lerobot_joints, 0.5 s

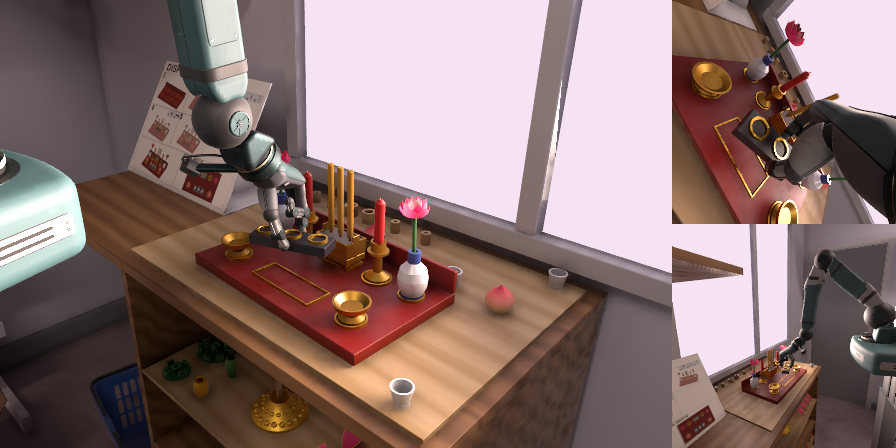R joints 15 39 135 -32 -20, 480 -109 118, 0 -22 -98, 100 2 0, 24, tips 15 20 124, 15 72 125, 6 44 63. Torso joints 828. Base. Camera -196 -553 509, 80 43 -42, 48 -88 1
{"j1.pos": 15.0, "j2.pos": 38.7, "j3.pos": 135.0, "j4.pos": -32.4, "j5.pos": -20.3, "grip.pos": 24, "thumb_x.pos": 15.0, "thumb_y.pos": 19.5, "thumb_z.pos": 124.0, "index_x.pos": 15.0, "index_y.pos": 71.7, "index_z.pos": 125.3, "middle_x.pos": 6.2, "middle_y.pos": 44.3, "middle_z.pos": 63.3, "t1.pos": 828.3, "forward.pos": 0.0, "left.pos": 0.0, "turn_left.pos": 0.0}

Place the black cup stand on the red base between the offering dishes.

{"j1.pos": 14.3, "j2.pos": 51.3, "j3.pos": 130.9, "j4.pos": -41.0, "j5.pos": -20.3, "grip.pos": 9, "thumb_x.pos": 15.4, "thumb_y.pos": 30.4, "thumb_z.pos": 122.2, "index_x.pos": 16.2, "index_y.pos": 61.2, "index_z.pos": 123.4, "middle_x.pos": 6.2, "middle_y.pos": 44.4, "middle_z.pos": 63.2, "t1.pos": 828.4, "forward.pos": -0.1, "left.pos": 0.0, "turn_left.pos": 0.0}
